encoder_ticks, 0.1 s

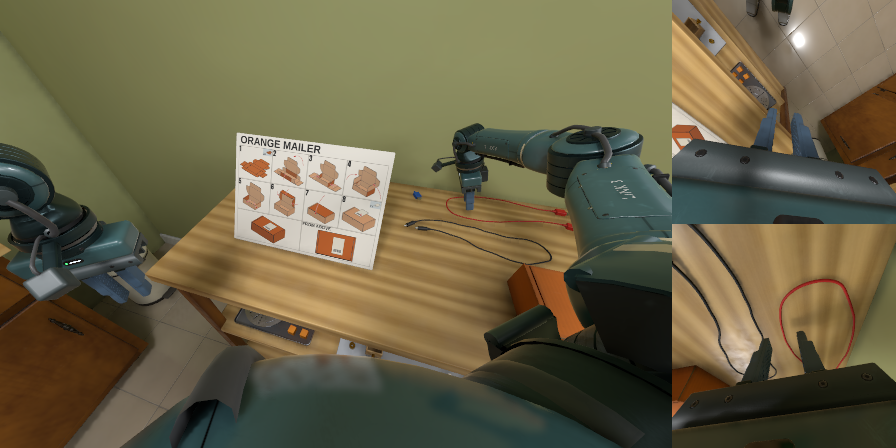R joints 91 56 -118 44 -88 81 -63, 465 -629 64, -22 -27 -94, 79 -61 0, 36. L joints 112 51 -109 117 -79 83 -117, 401 205 177, 0 1 -100, 0 100 1, 22. Torso joints 475. Base. Head -22 44. Camera 105 -31 507, 67 -27 -70, -38 -93 0
3083,2685,708,2543,1043,2967,1326,36,3321,2629,802,3375,1152,2989,712,22,475,0,0,2048,1797,2550

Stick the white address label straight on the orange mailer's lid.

3131,2770,740,2678,1039,2898,1310,28,3322,2630,802,3377,1152,2989,713,22,475,0,0,2048,1798,2549
